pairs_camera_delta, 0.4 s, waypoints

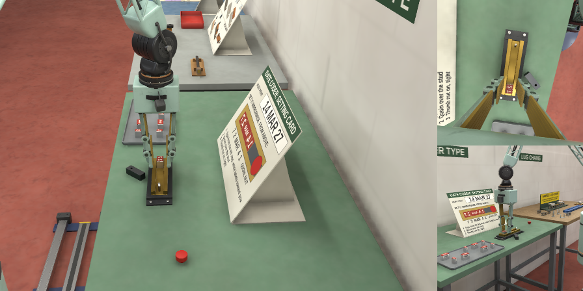R -169 36 1319, -3 86 51, -100 2 -9, 36. Camera 758, 2 -86 -51

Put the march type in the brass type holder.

position x=+0 y=-10 z=-5 grip=-1
